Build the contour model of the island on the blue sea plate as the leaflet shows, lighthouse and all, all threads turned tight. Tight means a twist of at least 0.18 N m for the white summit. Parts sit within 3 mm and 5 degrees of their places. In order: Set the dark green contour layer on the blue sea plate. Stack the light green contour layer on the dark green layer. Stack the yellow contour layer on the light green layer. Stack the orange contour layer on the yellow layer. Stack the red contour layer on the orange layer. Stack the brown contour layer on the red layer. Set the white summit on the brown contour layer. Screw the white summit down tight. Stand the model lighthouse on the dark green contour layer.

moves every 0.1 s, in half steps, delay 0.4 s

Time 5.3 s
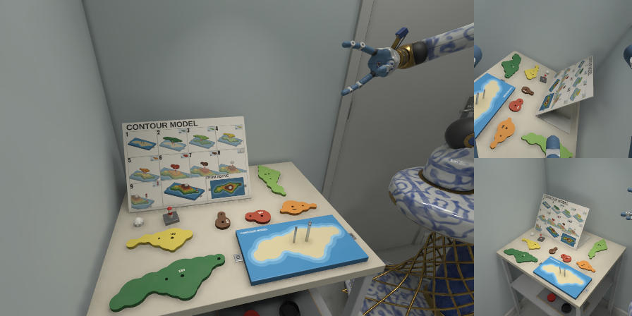C527 R586520439410515460461510592142t500418647i571541647m429541647e703485415

hold
B500501499
B500504498
B500509495
B499513492
B499517489
B499521487
B499526485
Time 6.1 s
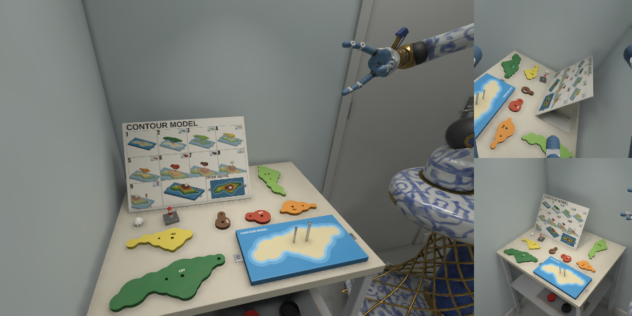C527 R586520438409515460462510592142t500418647i571541647m429541647e702485413

B499530483
B499533481
B499536478
B499539476
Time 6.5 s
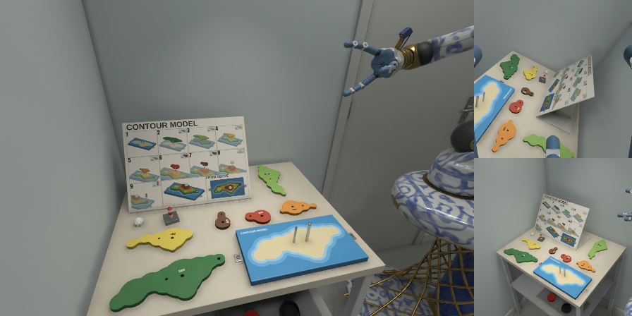C527 R586520434408515463465510593142t500418647i571541647m429541647e702485407

B499542475
B498545473
B498547472
B499550471
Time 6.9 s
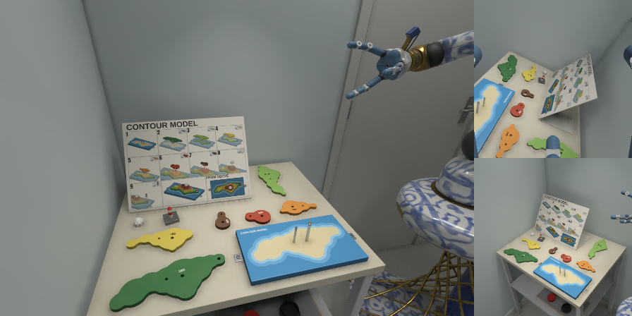C527 R585520425406515470471510595142t500418647i571541647m429541647e698485389

B499551470
B499553468
B499552468
B499554468
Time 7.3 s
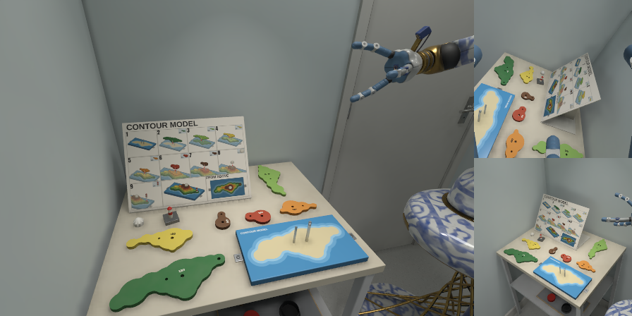C527 R582520414404515478479510597142t500418647i571541647m429541647e692485369

B498553469
B498554468
B499553468
B499553468
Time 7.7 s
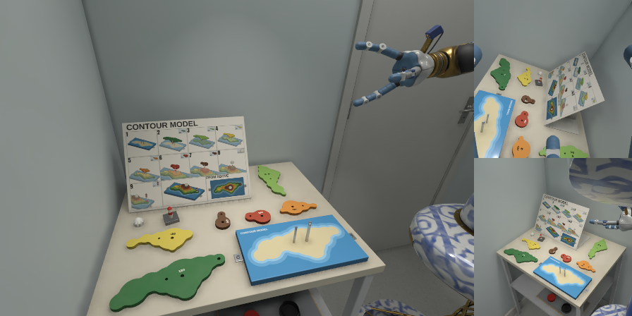C527 R578520402402515487488510599142t500418647i571541647m429541647e684485346

B499551470
B499550471
B499548471
B498545473
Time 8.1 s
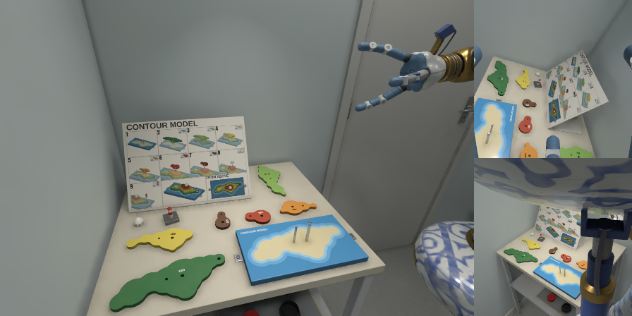C527 R573520390401515496498510599142t500418647i571541647m429541647e673485325

B498544474
B499541476
B499538477
B499534479
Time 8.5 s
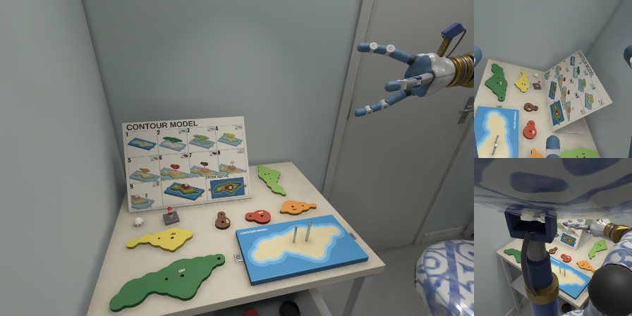C527 R568520380401515505506510599142t500418647i571541647m429541647e662485307

B499530482
B499527484
B499523487
B499519489
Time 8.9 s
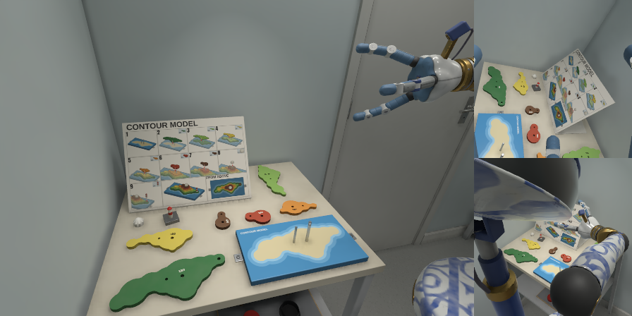C527 R563520372402515511513510599142t500418647i571541647m429541647e652485293

B499514491
B500510494
B500506497
B500503497
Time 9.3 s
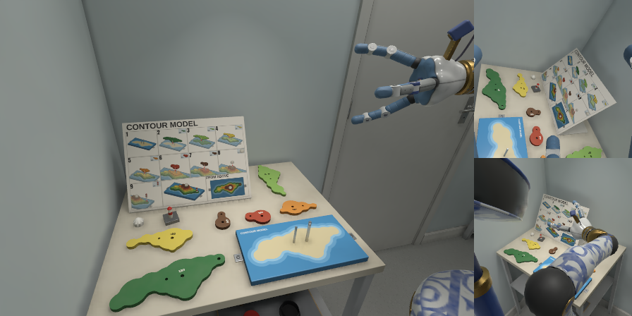C527 R560520368402515515517510598142t500418647i571541647m429541647e645485284

B502506489
B506513477
B509521463
B512528450
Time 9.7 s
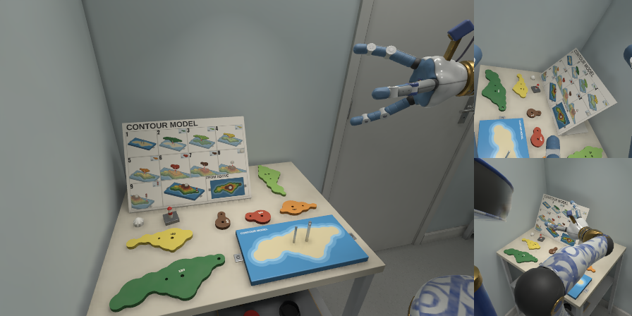C527 R559520366403515517518510598142t500418647i571541647m429541647e643485282

B515534440
B518538433
B520542427
B520543424
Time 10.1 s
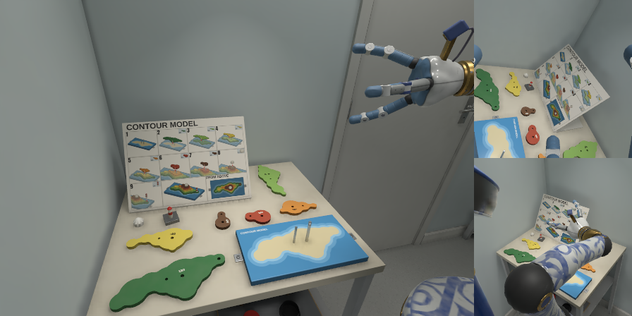C527 R559520371405515527528510595142t500418647i571541647m429541647e634485278

B520542424
B519540428
B517537434
B515533442
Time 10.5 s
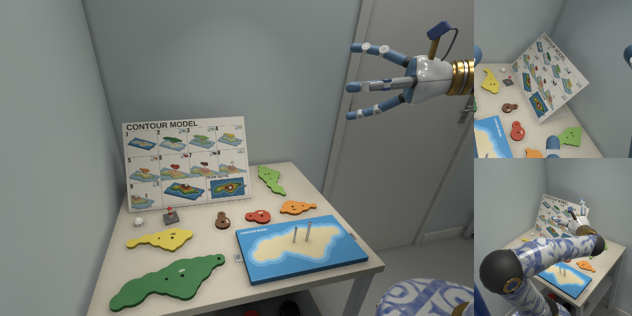C527 R559520379412515546548510587142t500418647i571541647m429541647e613485273

B512527453
B508520465
B505512479
hold
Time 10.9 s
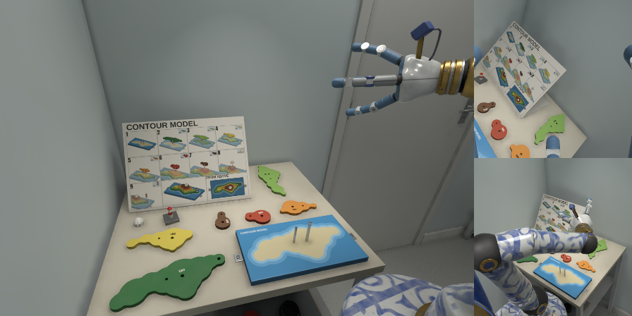C527 R561520386422515561562510578142t500418647i571541647m429541647e597485272

hold
hold
hold
hold
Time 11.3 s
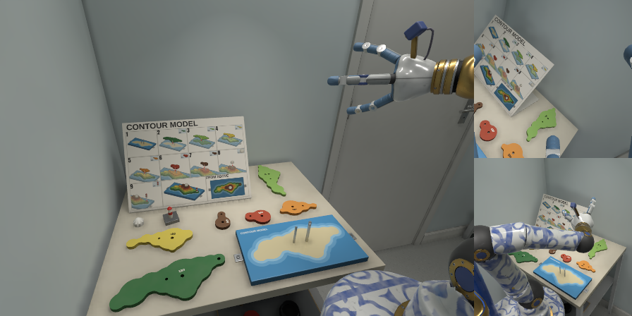C527 R562520390428515568569510572142t500418647i571541647m429541647e585485273

hold
hold
R496504500498498498500
R482516499494494494500
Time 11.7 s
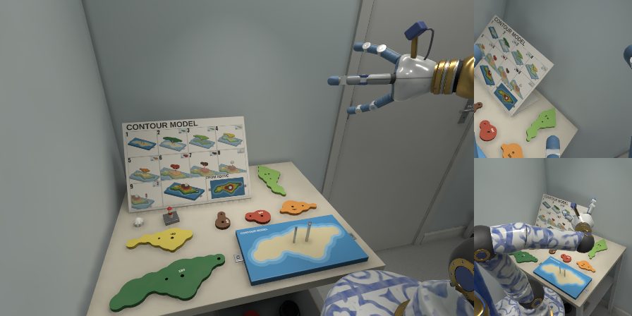C527 R562520390428515568569510572142t500418647i571541647m429541647e586485273

R462538494491486485500e509496513
R441560486485478475500e517494519
R425580477482470465500e520492527
R414598467481462455500e520492537
R406612456483456445500e517490547
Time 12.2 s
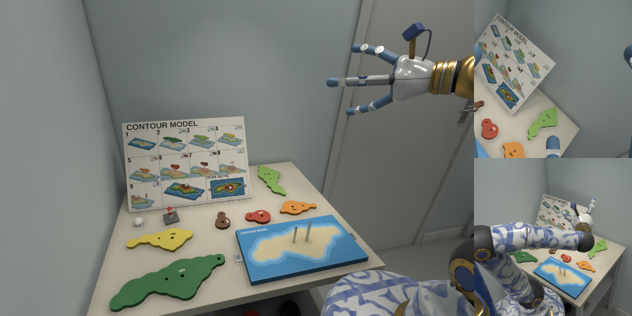C527 R560521389427517566568510573142t500418647i571541647m429541647e586484274

R411614447492450437500e511490553
R415610441502444432500e503490556
R419602441514438431500e494492560
R419586447526436435500e485494557
